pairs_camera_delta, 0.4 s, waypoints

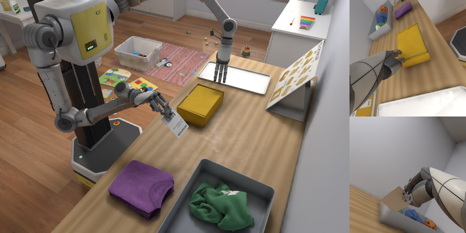R -30 -10 1000, 67 74 -2, 42 -40 -82, 0, tips 17 44 133, 25 56 135, 7 54 135, -11 46 60. L 250 -259 1365, 4 58 81, 22 -80 56, 39, tips 30 -105 101, 29 -155 105, 5 -165 111, -19 -156 106. Base. Camera 1633, 0 -73 -68

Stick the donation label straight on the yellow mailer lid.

R: position x=+30 y=-69 z=+75 rotation rx=-0.1 ry=+0.8 rz=-0.7 thumb thumb_x=-7 thumb_y=+16 thumb_z=-7 index index_x=-2 index_y=-6 index_z=-2 middle middle_x=-1 middle_y=-7 middle_z=-3 ring ring_x=+0 ring_y=-1 ring_z=+1 | L: position x=+0 y=+0 z=+0 grip=-1 thumb thumb_x=+0 thumb_y=+0 thumb_z=+1 middle middle_x=+0 middle_y=+0 middle_z=+0 ring ring_x=+0 ring_y=-1 ring_z=-1 | base forward=+0 left=+0 turn_left=+0.0
